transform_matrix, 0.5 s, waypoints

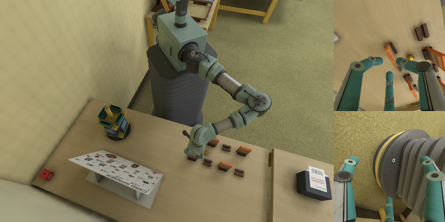R -79 -313 407, -12 48 -87, 42 82 39, 142, tips 0 -82 147, 71 41 147, -71 41 147. L 205 557 864, 0 0 -100, -70 -71 0, 35, tips 0 26 146, 23 -13 147, -22 -13 147. Base. Camera 475 790 1820, -22 -49 -85, -90 43 -1
right matrix: -0.898 0.423 -0.121 -0.079 0.321 0.818 0.477 -0.313 0.301 0.389 -0.870 0.407; gripper: 0.142; thumb: 0.000 -0.082 0.147; index: 0.071 0.041 0.147; middle: -0.071 0.041 0.147
left matrix: 0.712 -0.702 0.001 0.205 -0.702 -0.712 0.001 0.557 0.000 -0.002 -1.000 0.864; gripper: 0.035; thumb: 0.000 0.026 0.146; index: 0.023 -0.013 0.147; middle: -0.022 -0.013 0.147
base: 0.000 0.000 0.000

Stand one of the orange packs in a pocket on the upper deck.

right matrix: -0.898 0.424 -0.123 -0.078 0.321 0.818 0.477 -0.313 0.302 0.389 -0.870 0.407
left matrix: 0.727 -0.687 0.001 0.204 -0.687 -0.727 0.000 0.556 0.000 -0.001 -1.000 0.817; gripper: 0.036; middle: -0.023 -0.013 0.147
